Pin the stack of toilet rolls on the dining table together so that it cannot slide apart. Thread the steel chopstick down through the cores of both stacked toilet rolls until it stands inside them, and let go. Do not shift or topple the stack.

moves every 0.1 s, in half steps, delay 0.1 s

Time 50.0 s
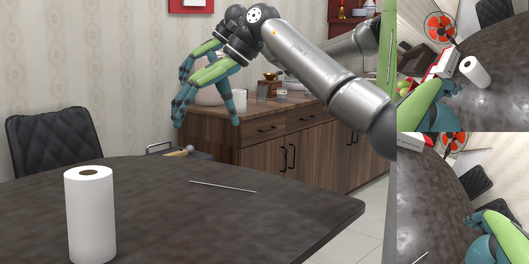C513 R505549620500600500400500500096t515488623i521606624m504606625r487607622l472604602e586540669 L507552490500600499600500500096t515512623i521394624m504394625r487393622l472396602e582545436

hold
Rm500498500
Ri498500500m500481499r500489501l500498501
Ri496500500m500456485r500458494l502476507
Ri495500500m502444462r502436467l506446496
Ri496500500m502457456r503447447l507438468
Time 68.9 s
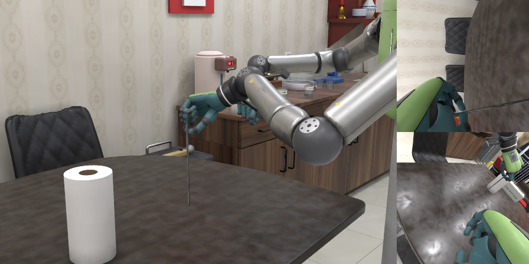C513 R549590650500600499468499405016t517525606i517569607m506543574r490540566l479539559e635539694 L494575561436568463550500414000t517464607i519447608m507456570r490459562l479460556e561560479

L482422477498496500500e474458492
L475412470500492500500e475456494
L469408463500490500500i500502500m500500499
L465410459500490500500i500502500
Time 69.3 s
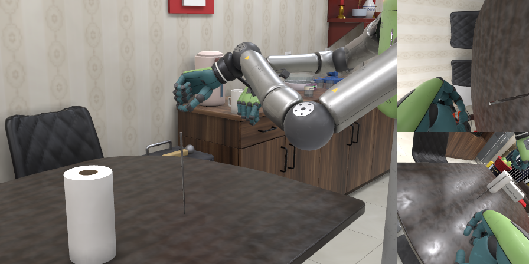C513 R549590650500600499468499405016t517525606i517569607m506543574r490540566l479539559e635539694 L489558555437567460554500416000t517463606i519448607m507456570r490459562l479460556e556552478

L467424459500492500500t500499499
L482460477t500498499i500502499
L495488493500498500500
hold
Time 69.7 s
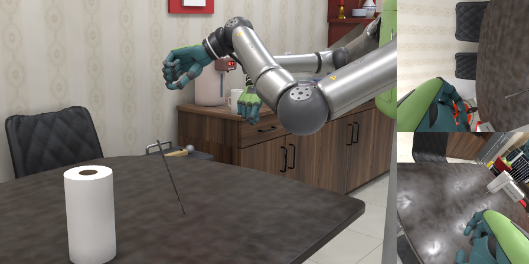C513 R549590650500600499468499405016t517525606i517569607m506543574r490540566l479539559e635539694 L484545548439567457558500418000t517462606i519449607m507456569r490459562l479460556e552544476

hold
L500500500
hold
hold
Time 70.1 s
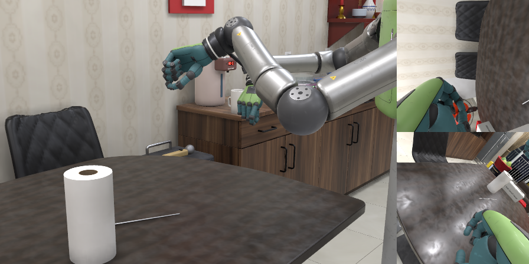C513 R549590650500600499468499405016t517525606i517569607m506543574r490540566l479539559e635539694 L484545548439567457558500419000t517462606i519450607m507456569r490459562l479460556e552544476

hold
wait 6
L498518498505502491500t500499500i500501500m500500501
L496536499509504482500t500504502i499494501m500500502r500500501l500501501
L493556497514506477500t500509501i498486501m500501503r500500502l500501503
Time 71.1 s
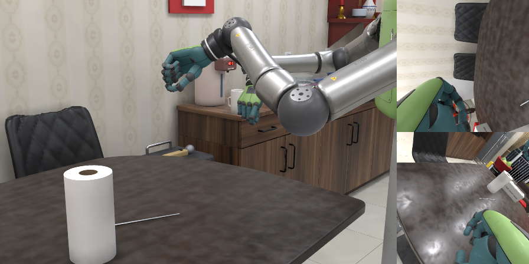C513 R549590650500600499468499405016t517525606i517569607m506543574r490540566l479539559e635539694 L484548548442570459557499418000t517462606i519449607m507456569r490459562l479460556e552544476

L491568497516508473500t500510500i498483500m500501504r500501503
L489582498517508471500t500510501r500500502
L489588498517508471500t500506501r500500502l501500501
L491594497515508471500t500503500m499499501
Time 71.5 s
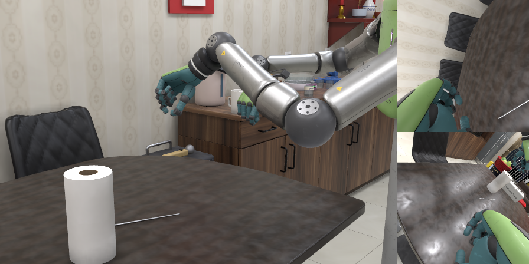C513 R549590650500600499468499405016t517525606i517569607m506543574r490540566l479539559e635539694 L482564548456585471553498415013t517473607i517433608m507457573r490460565l478461559e556549474

L491596497518508473500
L492600499518508473500
L491598497516506473500
L491602497514506473500
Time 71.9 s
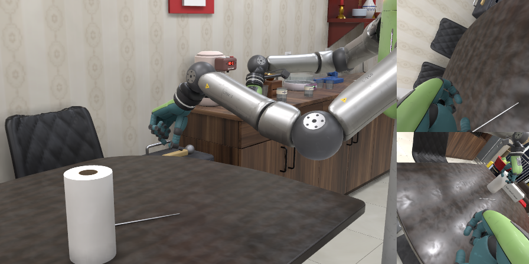C513 R549590650500600499468499405016t517525606i517569607m506543574r490540566l479539559e635539694 L481586548474595484547498412016t517475607i517432608m506457574r490460566l479461559e560556474

L493602497514508475500
L494600499516508475500
L494600499514506475500
L496594499511504482500
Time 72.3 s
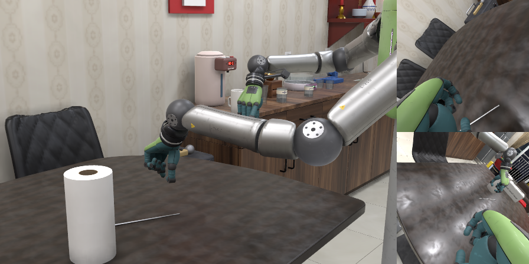C513 R549590650500600499468500405016t517525606i517569607m506543574r490540566l479539559e635539694 L480608548493600496543499410016t517475607i517432608m506457574r490460566l479461559e561560480

L498584498507502491500
L498568500
L500552502
L500530500
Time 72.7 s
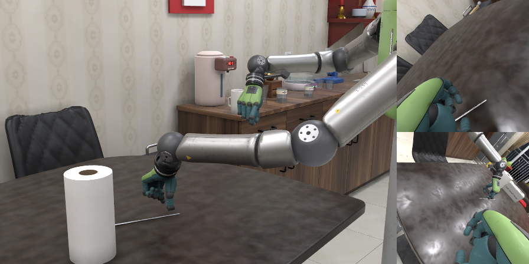C513 R549590650500600499468500405016t517525606i517569607m506543574r490540566l479539559e635539694 L480625548500600500541500409016t517475607i517432608m506456574r490460566l479461559e561563488

L500510500500500500500
hold
hold
hold
L502504502
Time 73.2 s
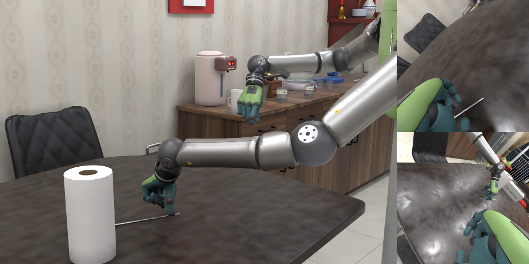C513 R549590650500600499468499405016t517525606i517569607m506543574r490540566l479539559e635539694 L480627548500600500541500409016t517475607i517432608m506456574r490460566l479461559e561564490

L505506507
L506508509
L506508509
L506510509
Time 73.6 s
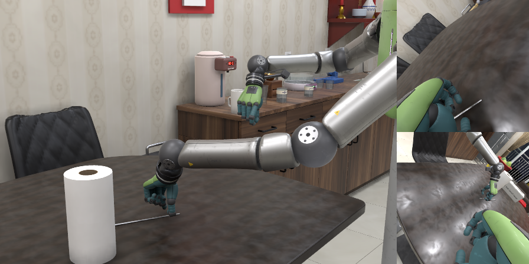C513 R549590650500600499468499405016t517525606i517569607m506543574r490540566l479539559e635539694 L481629549500600500541500409016t517475607i517432608m506457574r490460566l479461559e562564490

L504508510
L504510510
L504510510
L505512507
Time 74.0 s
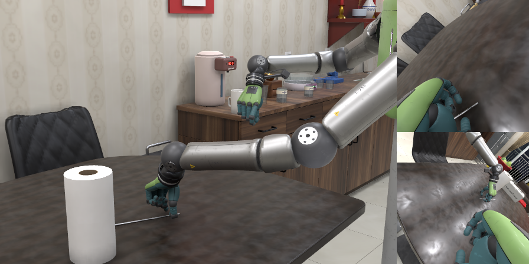C513 R549590650500600499468499405016t517525606i517569607m506543574r490540566l479539559e635539694 L482631551500600500541500409016t517475607i517432608m506457574r490460566l479461559e562565492

L503512506
L503512504498500500500
L500514502
L500516500
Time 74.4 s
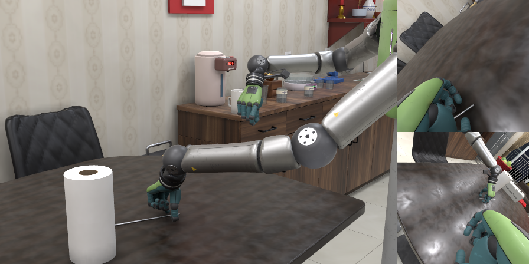C513 R549590650500600499468499405016t517525606i517569607m506543574r490540566l479539559e635539694 L483633552500600500541500409016t517475606i517432607m506457574r490460566l479461559e563566493

L500500500
hold
hold
hold
hold
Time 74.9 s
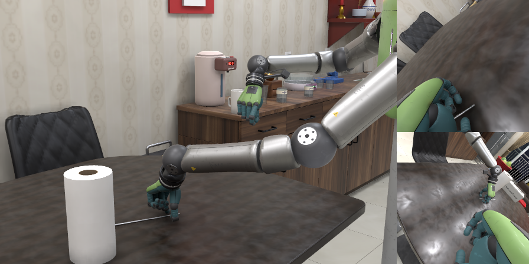C513 R549590650500600499468499405016t517525606i517569607m506543574r490540566l479539559e635539694 L482633552500600500541500409016t517475606i517432607m506457574r490460566l479461559e562566494

Lt500496500i500503501
Lt500495500i500504501
hold
Lt500497500i500505500
Li500505500
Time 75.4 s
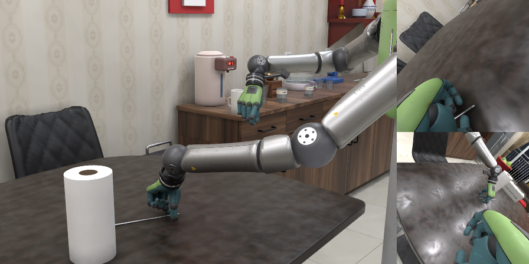C513 R549590650500600499468499405016t517525606i517569607m506543574r490540566l479539559e635539694 L482633553500600500541500409010t517470606i517435608m506457574r490460566l479461559e563566494

Li500505500
Lt500498500i500505500
Lt500497500i500505500
Lt500497500i500505500
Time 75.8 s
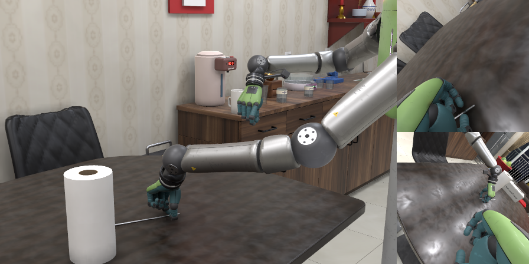C513 R549590650500600499468499405016t517525606i517569607m506543574r490540566l479539559e635539694 L482633553500600500541500409005t517468607i518440608m506457574r490460566l479461559e563566494

Lt500497500i500505500
Lt500497500i500505500
Lt500497500i500505500
Lt500497500i500505500
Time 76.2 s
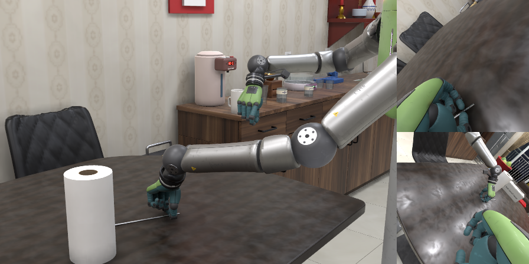C513 R549590650500600499468499405016t517525606i517569607m506543574r490540566l479539559e635539694 L482633553500600500541500409000t517464607i519445608m506457574r490460566l479461559e563566494

Lt500501499i500501499
Lt501498498i501502498m500500498r500500498l500500499
Lm500500497r500500497l500500497
L506500501t501497498i501503499
L520498509m500500497r500500497
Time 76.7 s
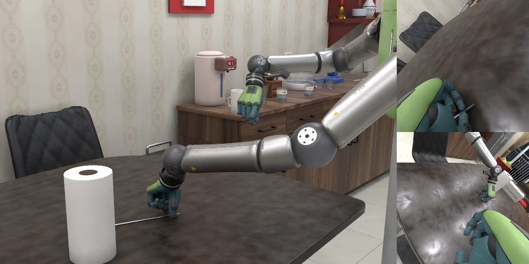C513 R549590650500600499468499405016t517525606i517569607m506543574r490540566l479539559e635539694 L482633552500600499541500409000t518464606i519446607m506457572r490460564l479461558e563566494

L533498515t500498499i500503499m500500497r500500497l500499498
L546498521m500500497
L557496527t500497499m500500497r500499498l500499498
L566498529
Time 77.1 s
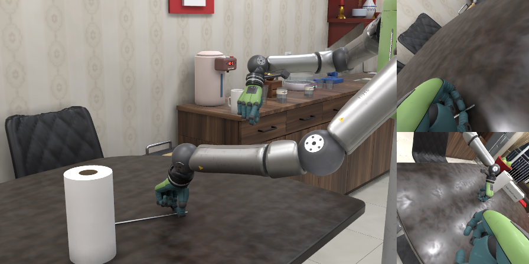C513 R549590650500600499468499405016t517525606i517569607m506543574r490540566l479539559e635539694 L489633555500600499541500409000t518464606i519447607m506457568r490460561l479460555e567570489

L572498532
L574498532
L572500532
L575502534
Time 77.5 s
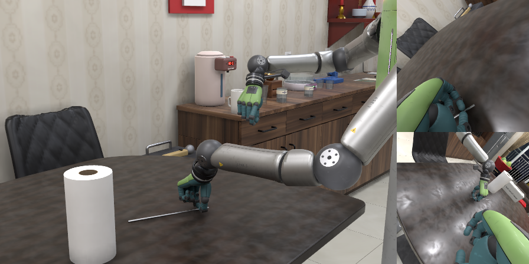C513 R549590650500600499468499405016t517525606i517569607m506543574r490540566l479539559e635539694 L505632562500600499541500409000t517464606i519447608m506457567r490459560l478460554e574575484

L572502532
L566502527
L557500525
L546500521
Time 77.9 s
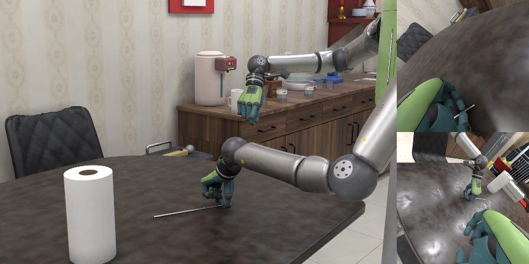C513 R549590650500600499468499405016t517525606i517569607m506543574r490540566l479539559e635539694 L521633569500600500541500409000t517464606i519447608m506457567r490459560l478460554e581580482

L535502516
L516502509
L505502503
hold
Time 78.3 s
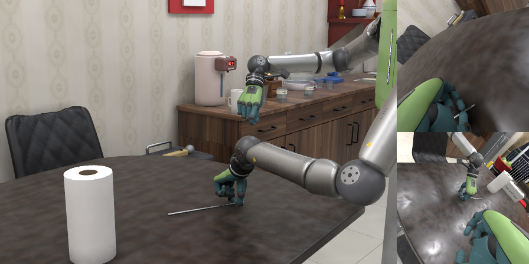C513 R549590650500600499468499405016t517525606i517569607m506543574r490540566l479539559e635539694 L528633573500600500541500409000t517464606i519447608m506457567r490459560l478460554e585583482

hold
Lt500498500i500502499
Lt500499500i500501500
Lt500501500i500499500
Lt500502500i500498500
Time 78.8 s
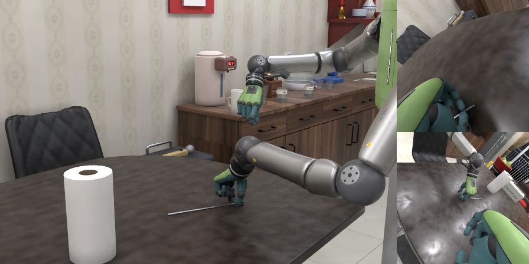C513 R549590650500600499468499405016t517525606i517569607m506543574r490540566l479539559e635539694 L528633573500600500541500409000t517464606i519447608m506457567r490459560l478460554e585583483

Lt500503500i500497500
Lt500503500i500497500
Lt500507501i499491500m500500502r500500502l500500502
Lt499509500i498488500m500500505l500501503
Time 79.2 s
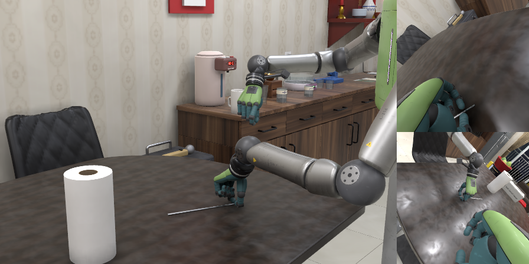C513 R549590650500600499468499405016t517525606i517569607m506543574r490540566l479539559e635539694 L528633573500600500541500409003t517467606i519443608m506457567r490459560l478460554e585582483

Lt500506500m500500506l501502503
Lm500500505r500500502l501501503
Lm500500503l500500502
Lr500500502
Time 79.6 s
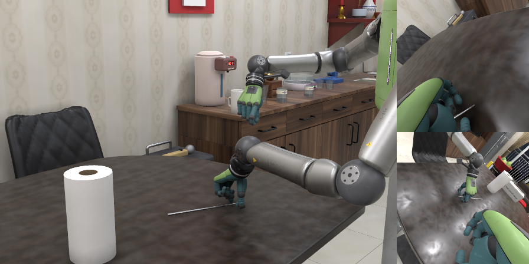C513 R549590650500600499468499405016t517525606i517569607m506543574r490540566l479539559e635539694 L528633573500600500541500409015t517474606i517432608m506457573r490459563l479461558e585582483

L496496499r499500502l500500501
L484484491
L467474483m500500501r500500502
L447476473r500501501
L429480465r500501501
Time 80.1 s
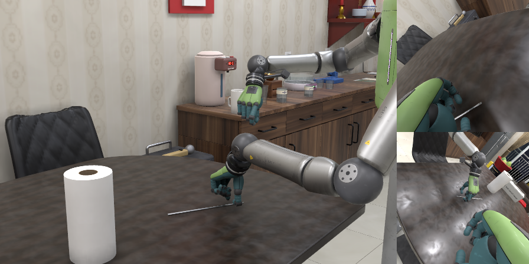C513 R549590650500600499468499405016t517525606i517569607m506543574r490540566l479539559e635539694 L524630571500600500541500409015t517474606i517432608m506457574r490459565l479461559e583581482

L420486461500502500500
L418490459
L414494458
L416496460
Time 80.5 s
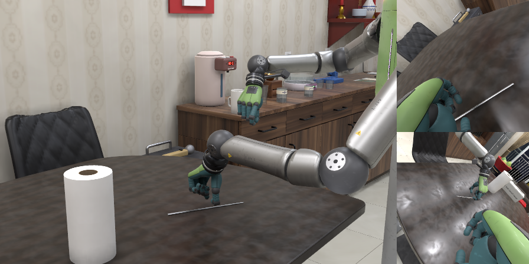C513 R549590650500600499468499405016t517525606i517569607m506543574r490540566l479539559e635539694 L508627563500600500540500408015t517474606i517432608m506457574r490460566l479461559e574575481

L420500461500502502500
L429504463
L442508469500502500500
L460508480
